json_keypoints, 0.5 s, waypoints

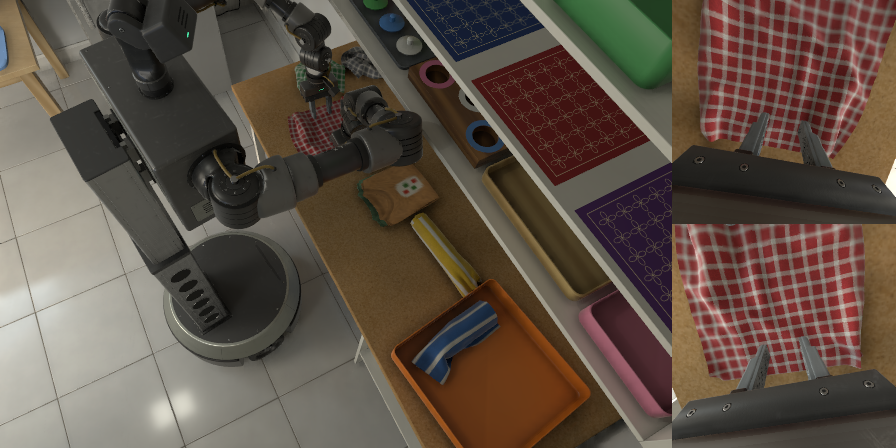R 501 -54 876, 2 21 -98, 99 -10 0, 42. L 519 105 876, -5 -21 -98, -98 20 0, 42. Base. Camera -63 -752 2175, 27 35 -90, 82 -57 2
{"right": {"points": [498.7, -79.6, 993.1, 470.1, -51.2, 875.9, 532.0, -57.5, 875.8]}, "left": {"points": [524.9, 129.9, 993.8, 489.0, 111.5, 876.6, 549.8, 98.9, 876.3]}, "base": [0.0, 0.0, 0.000]}

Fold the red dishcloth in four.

{"right": {"points": [498.1, -79.1, 972.8, 469.4, -50.6, 855.6, 531.4, -56.9, 855.5]}, "left": {"points": [525.3, 128.8, 973.2, 488.6, 111.5, 856.1, 549.4, 98.7, 855.4]}}
